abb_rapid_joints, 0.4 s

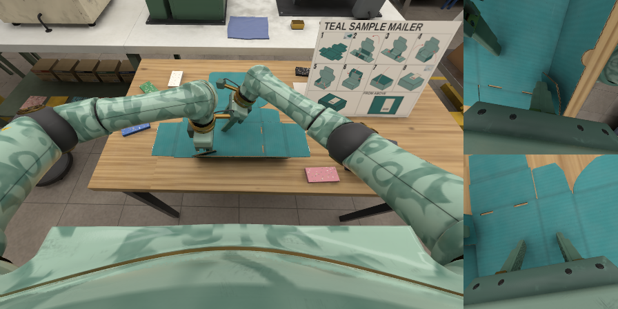R joints 58 7 -59 60 92 -83 -27, 538 25 868, 1 49 -87, 100 -1 0, 61. L joints 67 25 -83 103 100 -109 21, 407 74 895, -1 -1 -100, -100 1 1, 0. Torso joints 371. Base. Head 0 62. Camera 117 0 1388, 47 0 -88, 0 -100 0
T_ROB_R: MoveAbsJ [57.7,7.2,-59.0,60.3,91.9,-83.2,-26.8], vmax, fine, tool0;
T_ROB_R: g_MoveTo 61.1;
T_ROB_L: MoveAbsJ [67.5,25.3,-83.4,103.0,99.9,-109.3,20.9], vmax, fine, tool0;
T_ROB_L: g_MoveTo 0.0;
Set_torso [370.5];
Set_base [0.0,0.0,0.0];
Set_head [-0.1,62.0];

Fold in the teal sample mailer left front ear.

T_ROB_R: MoveAbsJ [57.3,6.7,-59.3,59.2,90.8,-82.2,-27.7], vmax, fine, tool0;
T_ROB_L: MoveAbsJ [71.0,25.0,-82.5,101.4,104.5,-111.1,20.3], vmax, fine, tool0;
T_ROB_L: g_MoveTo 0.4;
Set_base [0.0,0.1,0.0];
Set_head [-0.2,61.9];
